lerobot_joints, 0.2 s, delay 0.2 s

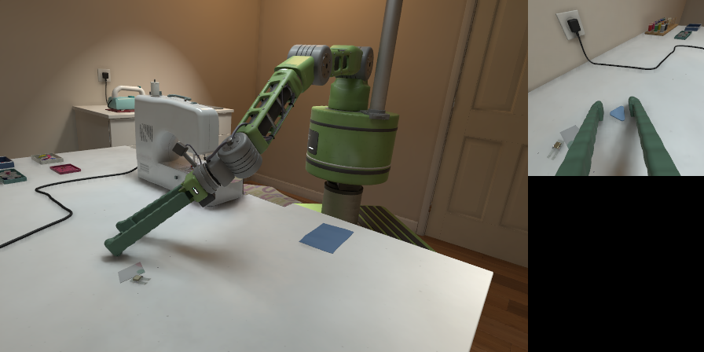R joints -54 89 40 -76 40 -72, 761 612 25, 80 4 -60, 5 -100 0, 66. Torso joints 10. Camera 530 1309 386, -11 -95 -29, -99 9 7
{"j1.pos": -53.9, "j2.pos": 88.7, "j3.pos": 39.9, "j4.pos": -75.7, "j5.pos": 39.9, "j6.pos": -71.5, "grip.pos": 47, "t1.pos": 10.2}

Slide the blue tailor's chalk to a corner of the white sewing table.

{"j1.pos": -53.9, "j2.pos": 88.7, "j3.pos": 40.0, "j4.pos": -75.9, "j5.pos": 39.9, "j6.pos": -71.4, "grip.pos": 21, "t1.pos": 10.2}
